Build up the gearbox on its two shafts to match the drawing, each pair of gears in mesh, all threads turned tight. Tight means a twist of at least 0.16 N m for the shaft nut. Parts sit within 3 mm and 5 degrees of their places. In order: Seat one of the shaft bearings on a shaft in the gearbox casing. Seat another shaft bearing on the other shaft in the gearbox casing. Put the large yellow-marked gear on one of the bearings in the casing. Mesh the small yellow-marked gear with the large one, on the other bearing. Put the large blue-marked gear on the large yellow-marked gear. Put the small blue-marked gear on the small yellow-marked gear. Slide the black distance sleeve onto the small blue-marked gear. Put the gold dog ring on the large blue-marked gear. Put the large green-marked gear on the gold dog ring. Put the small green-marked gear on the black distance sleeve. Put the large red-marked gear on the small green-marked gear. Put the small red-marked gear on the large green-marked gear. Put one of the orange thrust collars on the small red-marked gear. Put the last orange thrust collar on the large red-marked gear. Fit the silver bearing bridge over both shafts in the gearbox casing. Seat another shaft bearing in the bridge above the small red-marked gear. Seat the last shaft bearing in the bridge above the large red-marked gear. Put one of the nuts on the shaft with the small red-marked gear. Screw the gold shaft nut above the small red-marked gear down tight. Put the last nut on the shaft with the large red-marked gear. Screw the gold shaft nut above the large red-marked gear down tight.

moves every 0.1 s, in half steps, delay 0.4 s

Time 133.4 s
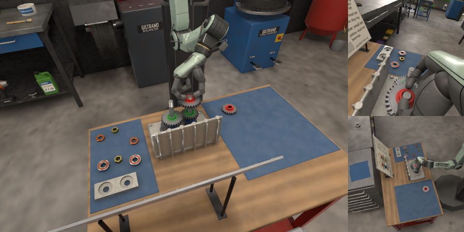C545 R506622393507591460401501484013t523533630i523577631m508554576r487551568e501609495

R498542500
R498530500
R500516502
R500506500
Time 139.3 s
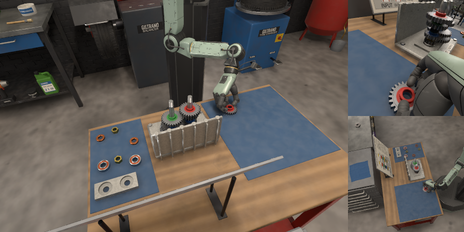C545 R556665423525591468420501440017t522530629i523581631m508552589r487548579e492617510

Rt501510497i501491496m500500496r500500497
Rt501514495i502487493r500500496
Rm500500496
Ri503486494m500500496r500500497
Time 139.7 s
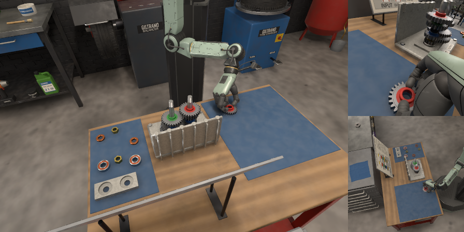C545 R555665423525591468420501440016t522530629i523578631m508553589r487548579e492617510

Rt500508497i501490496m500500496r500500497
R500494500t500505498i501492497m500500496r500500497
R500486500m500500496r500501497
R498470500t500506497i502491496m500500496r500501497
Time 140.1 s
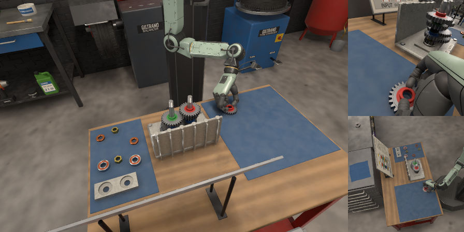C545 R556664423525591468420501440014t523532629i523578631m508553584r487548575e492617510

R493456497498498500500m500500497r500501497
R481436490500494500500t500508497i501493497m500501498r500501497
R468418482500490500500t500507498i500495499m500501498r500501498
R456412476500488500500t500496503i499503504m499499513r500499511
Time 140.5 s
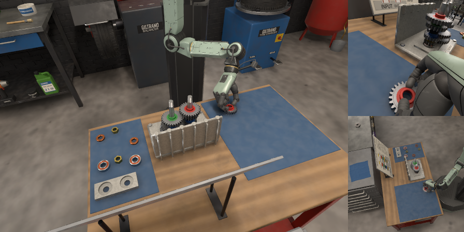C545 R555661423525591468420501440010t523534628i524574629m508553578r487549571e492617510

R447414472500486500500t499497503i499502504
R459440478498488500500t500501503i500499503r500499509
R482476491i501496501m500501503
Rt500506500i501495500
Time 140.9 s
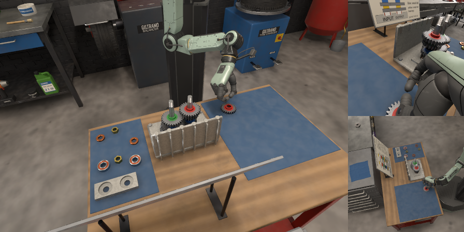C545 R549644419528591470424502435000t523541626i525567628m508552579r487549571e490617512

Rt499506500i500495500
R503508505500502500500t500498500i499506500
R511524516500504500500t500493500i498511500
R523546530500508500500t500489501i498513500
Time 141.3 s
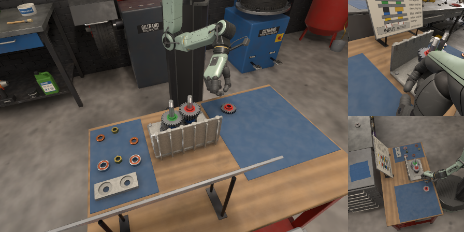C545 R543636417529591471428501430000t523542629i525567631m508552590r487548580e489617514

R531566543500512500500t500489501i499512499
R531568543500514500500t500489501i499511499
R525554534502510500500t500491501
R517534521502506500500t500495499i499504500
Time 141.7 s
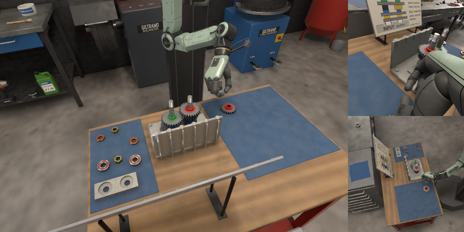C545 R546642420528591470426501433006t522538629i524575631m508552590r487548580e488617514

hold
hold
R500500500
hold
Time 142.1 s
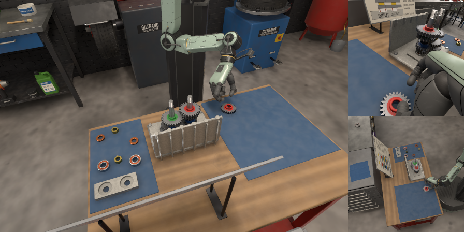C545 R551653427525591468421501439023t522527630i523585630m508552590r487548580e487617513

R504506497
R508518490
R511530483
R511536483
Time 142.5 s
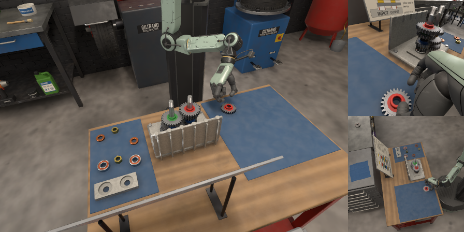C545 R552654428525591468420501439024t522526629i522586630m508552590r487548580e487617513

R508536490
R504528497
R502518500
R500508500
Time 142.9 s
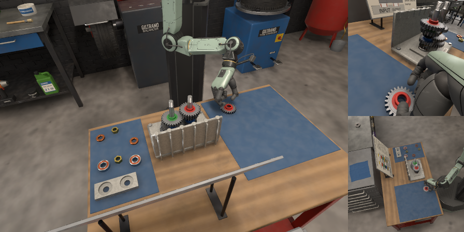C545 R554660425525591468420501439024t522526629i522586630m508552590r487548580e490617511

hold
hold
Rt500503500i500497500
Rt500505500i500495500
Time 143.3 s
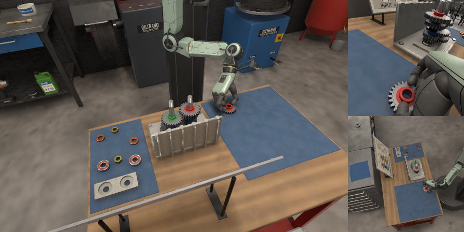C545 R555665424525591468420501439024t522526629i522586630m508552590r487548580e490617511

hold
Rt500503500i500495500
Ri500495500
Rt500497500i501495500
Rt500500499i500498499
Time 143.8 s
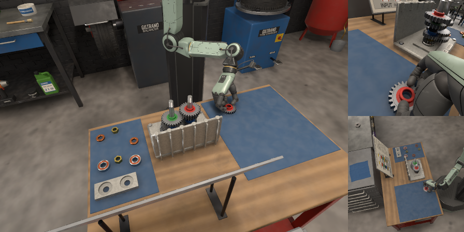C545 R555665424525591468420501439019t522530629i523582630m508552590r487548580e490617511

Rt501506498i501494497m500500497r500500497
Rt501512496i502489495m500499496r500500496
Rt501513495i502487494m500500496
Rt501514495i502485494m500500496r500500496
Rt501513495i502486494m500500496
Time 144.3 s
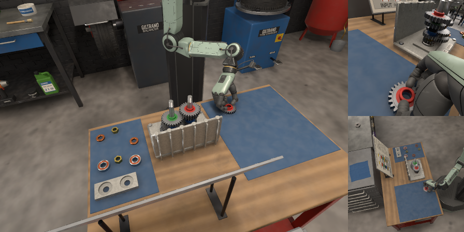C545 R554665424526591468420501439015t522531628i523578630m508552589r487548579e490617511

R500496500t501508497i502490496m500500496r500500497
R500490500t500505498i501493497m500500496r500501497
R500478498t500506497i501492497m500500496r500501497
R498466498m500500496r500501497
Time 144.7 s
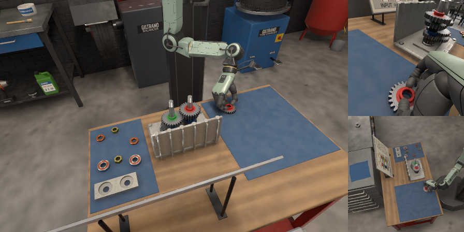C545 R555665424526591468421501439013t522532629i523578631m508552583r487548574e490617511

R489448494500498500500m500501497r500501497
R476426484500494500500t501507497i502491496
R463412477500490500500t501508496i502489495m500502499r500502498
R454410473500486500500t500510495i502488494
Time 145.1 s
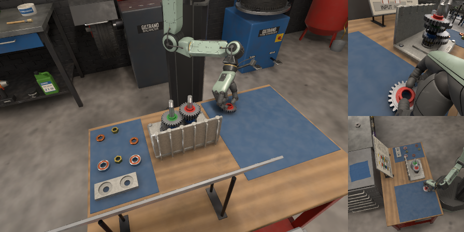C545 R554660424526591468421501439013t522533629i523578631m508552578r487549570e490617511

R444414469500486500500t500512495i502487494
R440418465498486500500t501513494i503486493
R437424464498486500500t501514494i503485493
R437428462498484502500
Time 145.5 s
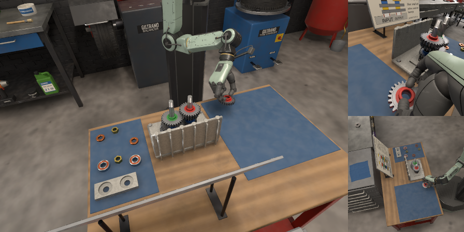C545 R548645420528591470424502435014t523533629i523578631m508554576r487551567e489617513

R435434462498484502500
R433442465498486500500
R433450465498488500500
R434458467498488502500
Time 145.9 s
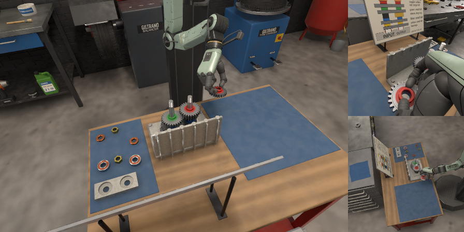C545 R533625412532591475434502425014t522533630i524577631m508554576r487552567e491617514

R434464467498488502500
R432472465500488500500
R430480466500486500500
R428486466498488502500
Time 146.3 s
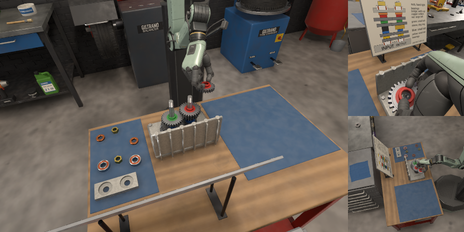C545 R519614404534591478443502418014t522532630i524577631m508554576r487552567e496617509

R423496463498488502500
R416506460500486500500
R426512466500488500500
R448516476498492502500
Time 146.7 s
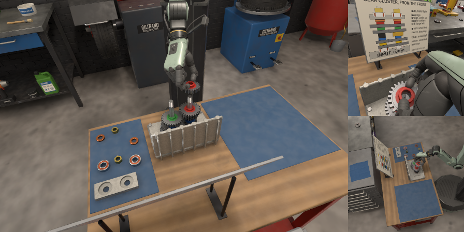C545 R503610397536591482452502412014t522532630i524577631m508554576r487552567e496617499

R473514487498496502500
R491506498
hold
R500498502500500500500
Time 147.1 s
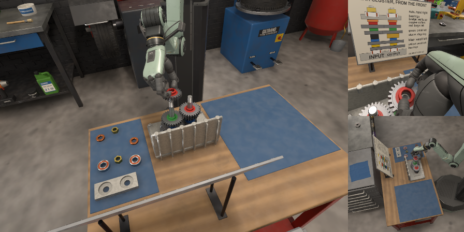C545 R488612389538591485461502408014t522532630i524577631m508554576r487552567e492616491

hold
hold
R505502497
R515508493
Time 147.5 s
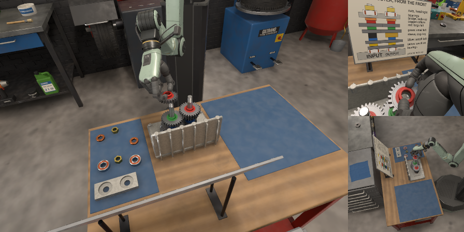C545 R486613389538591485461501408014t522532630i524577631m508554576r487552567e491616491

R515514493
R507518496
R500518500
R498518500
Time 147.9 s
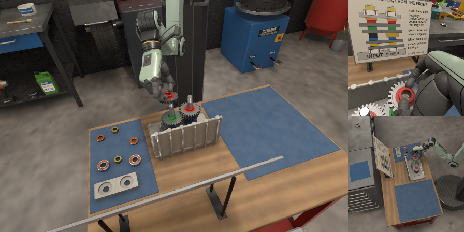C545 R488614388538591486462501408014t522532630i524577631m508554576r487552567e492616491

R500518500
R500518500
R500518500500498500500
R500518500500496500500
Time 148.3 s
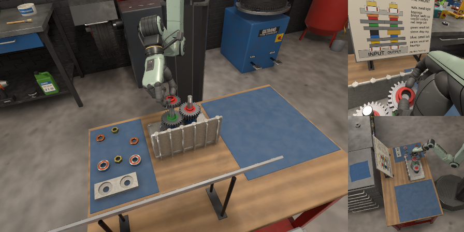C545 R489619388538591486462501408014t523532630i524577631m508554576r487552567e493616494

R500528498
R500534498
R500534500
R500530500
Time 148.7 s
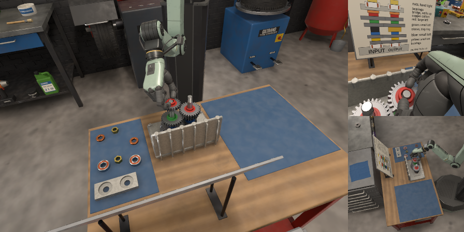C545 R489623388538591486463502407014t523532630i524577631m508554576r487552567e493617496

R500522500
R498516500
R498514500
R500514500
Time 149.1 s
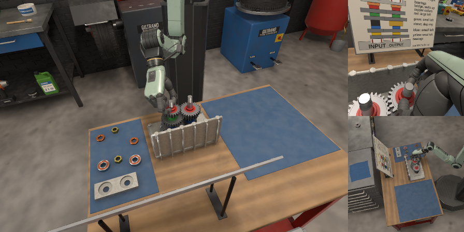C545 R489630388538591487463502407014t522533630i524577631m508554576r487552567e494617500

R500510500
hold
hold
R500504500t500510496i501489495
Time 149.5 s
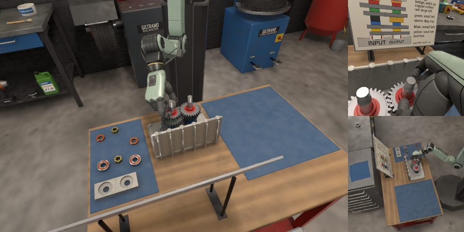C545 R489634388538591486463501407014t523533630i524577631m508554576r487552567e495617501

Rt500503499i500497499
R500502500t500499500i501500500
Ri501501500
Rt500498500
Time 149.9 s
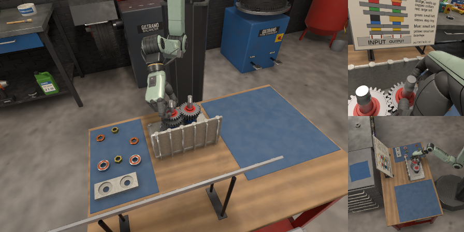C545 R489634388538591486463501407014t523533629i523577631m508554576r487552567e495617501

R500500500i500502500
R496492501t500496501i499504500
R488486502t499493500i498508499m500499504r500498504
R465488507500504500500t499495499m500500507r500497507
R441496510500508500500t499499499m500500507r500498509
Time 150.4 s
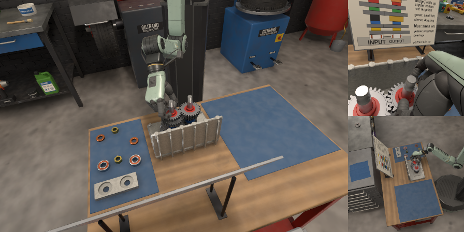C545 R489634387538591486463501407017t523531629i524579631m508554576r487552567e495617501

R424510508500510500500m500500507r500499507
R416526501500512500500t500501500m500499506r500500505
R419542492500514500500m500499505
R421552486500516502500
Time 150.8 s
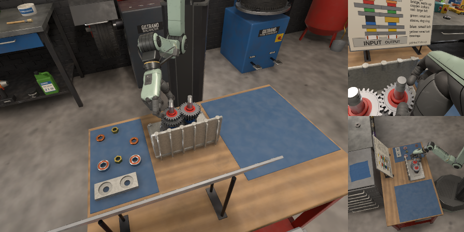C545 R483632389538591485461501408026t522525629i522586631m508554581r487549573e494617501

R425558483500516502500r500500501
R431560482500516502500
R433558481498516502500
R437554482498514502500
